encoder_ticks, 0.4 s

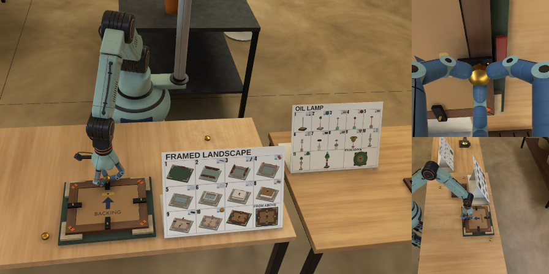R joints 14 29 99 3 45 -160, 479 -122 57, -1 1 -100, -81 59 1, 18, tips 0 -19 131, 15 8 132, -14 7 132. Torso joints 266. Base. Camera 1537 -32 1221, -72 18 -67, 17 98 8
2209,2373,3171,2087,2561,222,18,0,-19,131,15,8,132,-14,7,132,266,0,0,2048

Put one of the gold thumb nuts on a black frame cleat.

2207,2376,3172,2081,2553,225,3,0,-12,127,2,2,123,-1,1,123,266,0,0,2048
